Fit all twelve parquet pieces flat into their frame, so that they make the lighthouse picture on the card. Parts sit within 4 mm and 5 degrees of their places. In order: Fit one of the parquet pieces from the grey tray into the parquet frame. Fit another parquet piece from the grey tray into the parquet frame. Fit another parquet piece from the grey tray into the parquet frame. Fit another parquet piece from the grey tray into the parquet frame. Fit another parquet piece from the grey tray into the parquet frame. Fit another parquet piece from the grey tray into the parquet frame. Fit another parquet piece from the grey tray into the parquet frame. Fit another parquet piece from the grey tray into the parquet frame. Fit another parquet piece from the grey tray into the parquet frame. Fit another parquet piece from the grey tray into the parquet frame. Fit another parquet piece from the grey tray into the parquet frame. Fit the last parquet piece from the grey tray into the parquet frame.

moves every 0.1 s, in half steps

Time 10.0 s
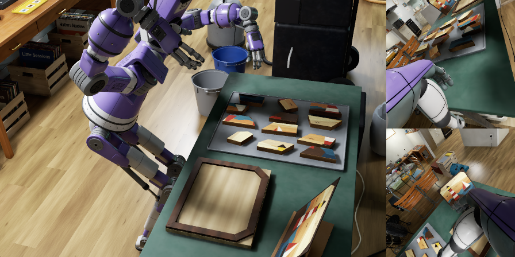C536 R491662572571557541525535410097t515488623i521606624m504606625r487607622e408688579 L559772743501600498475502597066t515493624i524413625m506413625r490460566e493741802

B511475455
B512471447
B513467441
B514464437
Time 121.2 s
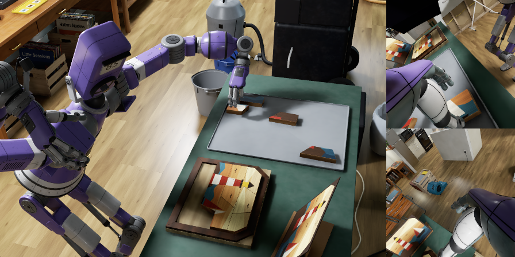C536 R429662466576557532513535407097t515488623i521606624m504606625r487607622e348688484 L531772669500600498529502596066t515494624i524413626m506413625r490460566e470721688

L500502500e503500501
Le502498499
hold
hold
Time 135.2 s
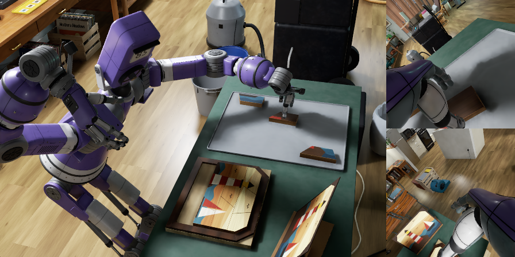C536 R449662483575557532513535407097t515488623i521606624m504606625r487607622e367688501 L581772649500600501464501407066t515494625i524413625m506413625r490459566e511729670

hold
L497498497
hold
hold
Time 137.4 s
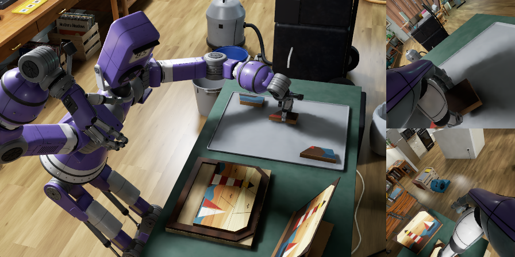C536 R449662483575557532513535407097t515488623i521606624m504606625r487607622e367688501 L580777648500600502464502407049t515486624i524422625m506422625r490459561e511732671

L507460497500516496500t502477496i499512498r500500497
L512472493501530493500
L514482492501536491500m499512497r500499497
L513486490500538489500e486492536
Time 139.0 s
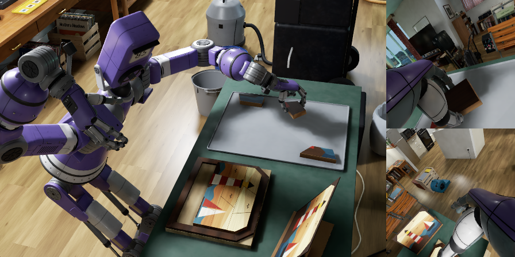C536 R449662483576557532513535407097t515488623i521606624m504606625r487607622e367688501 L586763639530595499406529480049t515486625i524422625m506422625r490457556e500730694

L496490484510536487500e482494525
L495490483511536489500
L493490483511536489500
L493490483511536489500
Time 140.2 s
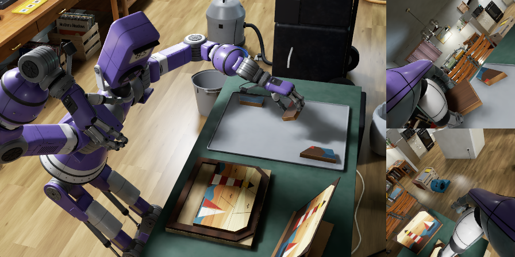C536 R449662483576557532513535407097t515488623i521606624m504606625r487607622e367688501 L581757627550586492432545558049t515486625i524422625m506422625r490457556e492727703

L485492478515534490500
L485494480515534490500
L485494480515534490500
L483494479517534489500
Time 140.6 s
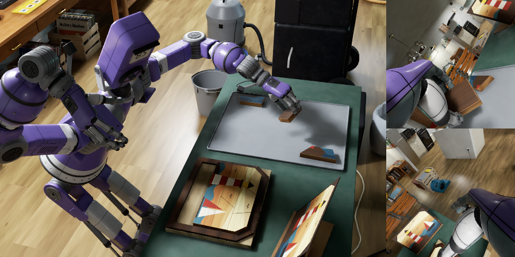C536 R449662483575557532513535407097t515488623i521606624m504606625r487607622e367688501 L578756623554584489452541577049t515486625i524422625m506422625r490457556e492725703

L482492477517532489500
L482494477518532491500
L482494477517534489500
L479496476517534489500
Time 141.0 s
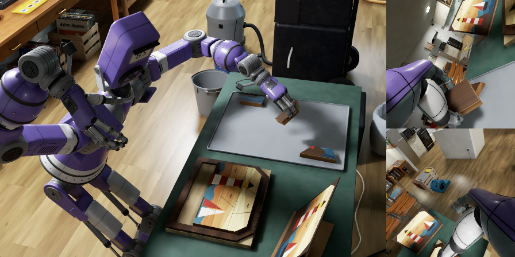C536 R449662482576557532513535407097t515488623i521606624m504606625r487607622e367688501 L574754618557581486475534591049t515486625i524422625m506422625r490457556e493723702

L477494475520534490500
L477494475520534490500
L479494474518534491500
L477498475518534491500
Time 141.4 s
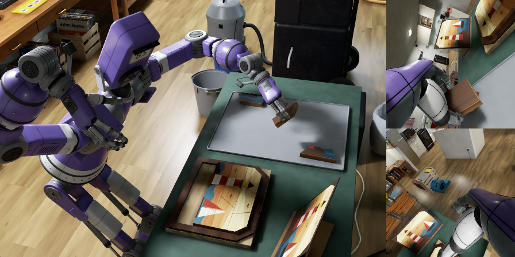C536 R449662482576557532513535407097t515488623i521606624m504606625r487607622e367688501 L570753612560578482500522598049t515486625i524422625m506422625r490457556e495723700

L476496473520534490500e513490484
L474496474520534490500
L474496472520532490500
L472500473520532492500
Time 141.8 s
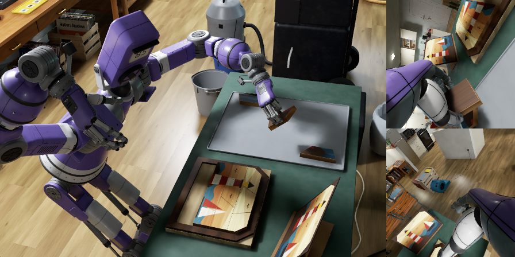C536 R449662482576557532513535407097t515488623i521606624m504606625r487607622e367688501 L565753607561577479525507597049t515486625i524422625m506422625r490457556e498722696

L471496471519534493500
L469496471519534493500
L468498470519532493500
L466498469519532493500
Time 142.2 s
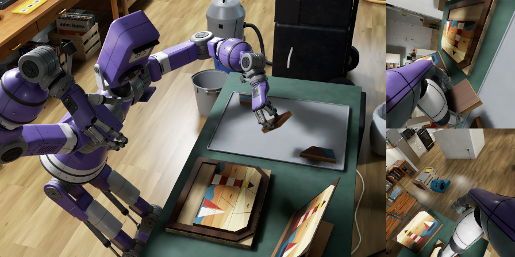C536 R449662483576557532513535407097t515488623i521606624m504606625r487607622e367688501 L558752600559576475547492588049t515486625i524422625m506422625r490457556e501720691

L466498469519534494500t500477496m500511498r500499500e520484468
L466498469520534496500e519482467
L463498467520534496500e517482463
L461500466520534496500e517486463
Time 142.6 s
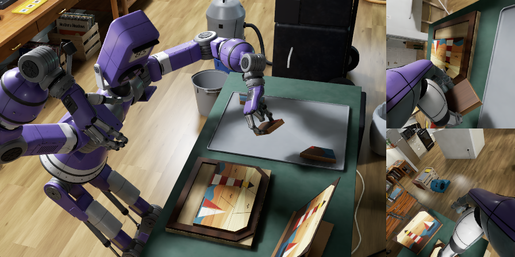C536 R449662483576557532513535407097t515488623i521606624m504606625r487607622e367688501 L550752593556578471567479571049t514486624i524422625m506422626r490457556e505717684

L459500467518532497500e517486461
L459500467519532499500e517484456
L454504467520534501500e517484452
L453502463518536501500
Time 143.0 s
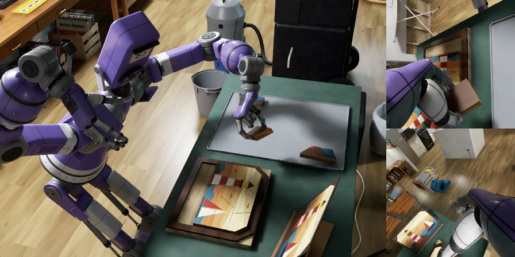C536 R449662483575557532513535407097t515488623i521606624m504606625r487607622e367688501 L541752586549581469581469549049t514486624i524422625m506422626r490457556e508714676

L453506465519534503500
L452506466519534505500
L447508465520534507500t503477496m500512497
L445508464519532510500
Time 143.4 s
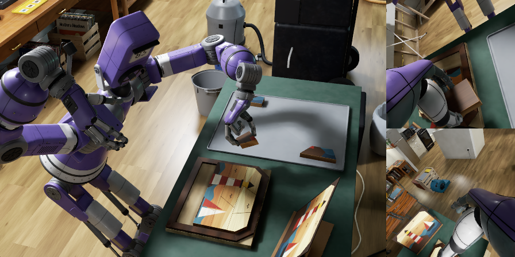C536 R449662483575557532513535407097t515488623i521606624m504606625r487607622e367688501 L531754579539587470591467523049t514486624i524422625m506422626r490457556e512712664

L443512467520530511500e508488434
L443514467520530513500
L442516469521530515500
L441518472521528515500
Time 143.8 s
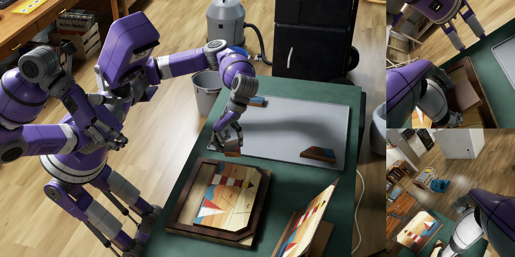C536 R449662482575557532513535407097t515488623i521606624m504606625r487607622e367688501 L518757573524594476597474498049t515486625i524422625m506422626r490457556e513711650

L438522475523526519500
L438526480523524521500
L440532485525520520500
L445534492525518518500e494520447
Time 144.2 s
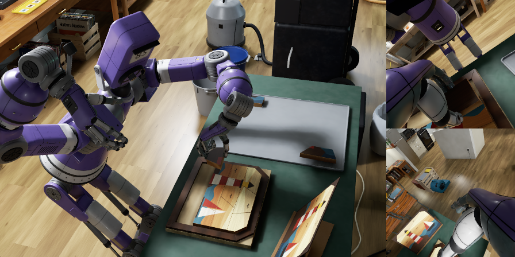C536 R449662482575557532513535407097t515488623i521606624m504606625r487607622e367688501 L505762569508599490597490478049t515486625i524422625m506422626r490457556e513715636

L452532498519514516500e494514459
L463526504513510512500
L480516504507504506500
hold
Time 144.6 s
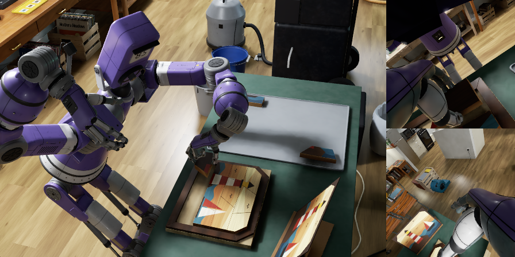C536 R449662482576557532513535407097t515488623i521606624m504606625r487607622e367688501 L497768569499600500595501470049t515486625i524422625m506422626r490457556e512718630

hold
hold
L500516500500502500500
L500532500
L500536500
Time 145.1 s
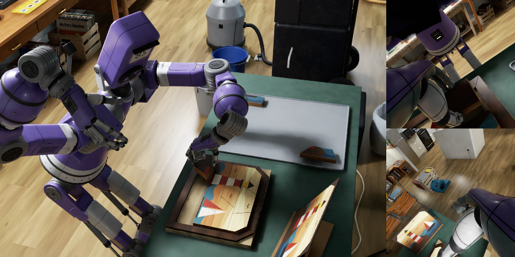C536 R449662483576557532513535407097t515488623i521606624m504606625r487607622e367688501 L496771569499600500595501469049t515486625i524422625m506422626r490457556e512720629

L502524499
L506514500
L510506498499500498500
L506504498496500489500
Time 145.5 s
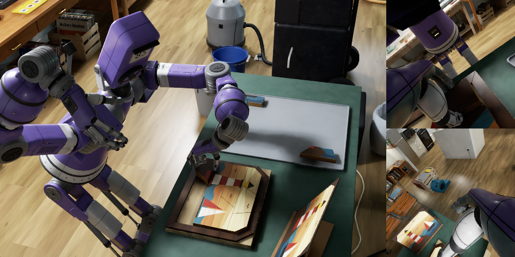C536 R449662483576557532513535407097t515488623i521606624m504606625r487607622e367688501 L498775569499600500595501469049t515486625i524422625m506422626r490457556e512722629

L498506501494500479500
L493508503492500475500e502474521
L491508504493500477500
L495504504494500485500
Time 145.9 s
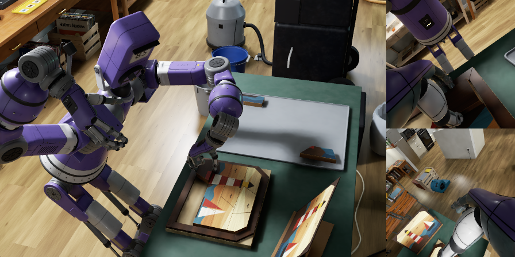C536 R449662483576557532513535407097t515488623i521606624m504606625r487607622e367688501 L497776569515599495594484469049t515486625i524422625m506422626r490457556e513718632

L498502505t501482497i499508499m499509498
L502504506t500494500i500503500m500503500
L501504504t500501500i500499500m500499500
Li501498500m500498500
